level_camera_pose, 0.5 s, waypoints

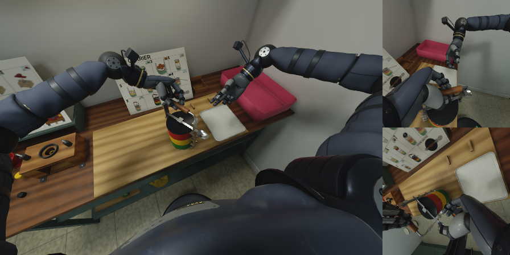R 99 363 378, -72 22 -65, -9 91 40, 29, tips 15 25 125, 24 69 125, 7 68 125, -10 40 66, -22 39 59. L -49 339 331, 51 71 -49, -65 -6 -76, 13, tips 14 -33 124, 23 -61 124, 6 -61 125, -10 -43 56, -22 -42 51. Head -19 56. Camera 617, 0 83 56, 100 0 0
R525591345428522435491591540029t500500500i500500500m500500500r500500500l500500500 L488585333551571451435494424013t500500500i500500500m500500500r500500500l500500500 E500500

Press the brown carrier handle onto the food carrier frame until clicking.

R525591345428522435491591540030i500499500 L488590333550572451435493424000t504469486i498515495m500516492l501502502 E504499
